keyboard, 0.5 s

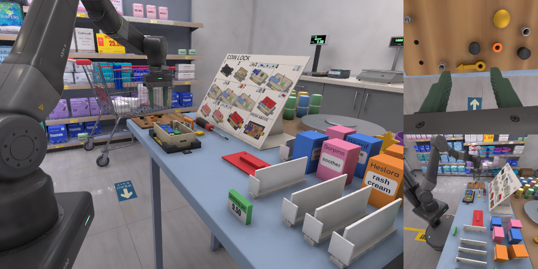R -174 207 957, 0 100 0, -84 0 -55, 49. Base. Camera 266, 1 33 94, 100 -3 0

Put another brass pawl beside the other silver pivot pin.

> f32 w1 e1
